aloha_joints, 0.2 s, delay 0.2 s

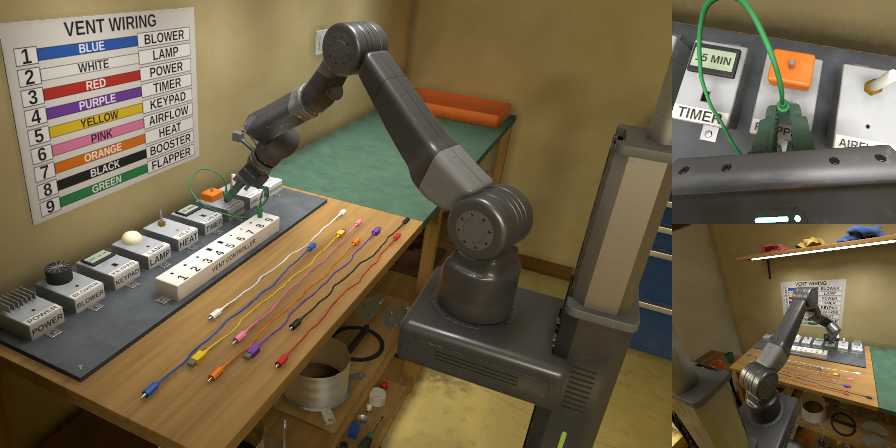R joints 17 61 60 38 29 -60, 766 -205 74, 61 12 -78, 23 -97 3, 13. Torso joints 503. Base. Camera -54 988 695, 35 -83 -43, -90 -42 7
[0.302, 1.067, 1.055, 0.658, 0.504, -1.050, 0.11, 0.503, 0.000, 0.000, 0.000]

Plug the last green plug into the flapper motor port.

[0.301, 1.089, 1.052, 0.664, 0.494, -1.057, 0.00, 0.502, 0.000, 0.000, 0.000]
